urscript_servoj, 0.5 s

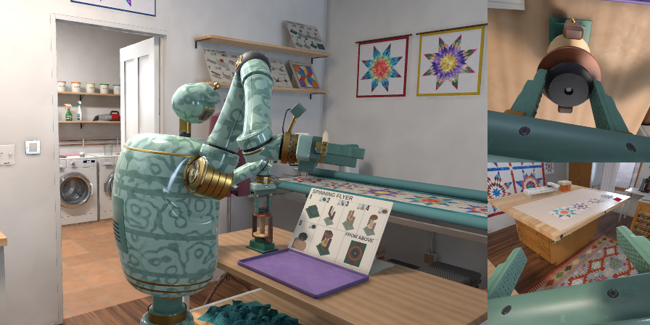R joints 167 4 84 136 -34 -95 60, 237 -613 1327, 82 -56 -12, -52 -82 25, 110. L joints 55 37 -28 87 122 -159 -172, 523 340 1000, 0 0 -100, -99 -10 0, 52. Torso joints 361. Base. Camera -362 -1344 1411, 42 90 -11, 91 -42 2
servoj([2.9181, 0.0642, 1.4629, 2.3783, -0.5875, -1.6642, 1.0512]) # right
rq_move(0) # right
servoj([0.9619, 0.6494, -0.4855, 1.5104, 2.1280, -2.7751, -3.0057]) # left
rq_move(134) # left
set_torso([0.361])
set_base([0.000, 0.000, 0.0000])

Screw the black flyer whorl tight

servoj([0.9603, 0.6504, -0.4841, 1.5108, 2.1273, -2.7748, -3.0073]) # left
rq_move(44) # left
